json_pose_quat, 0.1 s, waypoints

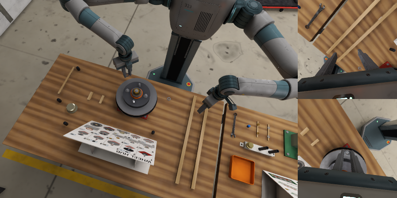R 435 -290 152, 0 0 -100, -71 70 0, 22. L 507 198 178, 0 0 -100, 80 -60 0, 80. Base. Camera 932 -59 1044, -39 -6 -92, -29 95 6
{"right": {"position": [0.435, -0.290, 0.152], "rotation": [0.001, 0.386, -0.922, 0.002], "gripper": 0.022}, "left": {"position": [0.507, 0.198, 0.178], "rotation": [0.001, -0.894, -0.449, 0.000], "gripper": 0.080}, "base": [0.000, 0.000, 0.000]}

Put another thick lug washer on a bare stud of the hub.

{"right": {"position": [0.460, -0.228, 0.182], "rotation": [0.004, 0.233, -0.972, 0.005], "gripper": 0.000}, "left": {"position": [0.506, 0.198, 0.179]}}
